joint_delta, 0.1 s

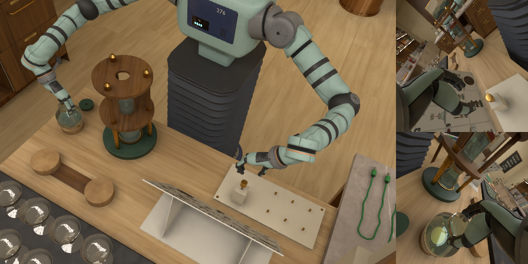R joints 34 58 -30 71 127 -86 -53, 480 -359 117, 0 1 -100, 22 98 1, 48, tips 12 9 105, 18 69 105, 3 69 105. L joints 20 66 -7 98 129 -97 -25, 421 358 233, 0 0 -100, -30 95 0, 40, tips 13 -13 104, 18 -65 105, 4 -66 105. Torso joints 309. Base. Camera 1005 438 1115, -56 -26 -79, -51 85 8

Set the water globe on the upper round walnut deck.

R506523503532515490532485t502528494i499481497m501489498 L499500501500500500500500t500500500i500500499m500500500 B500500500
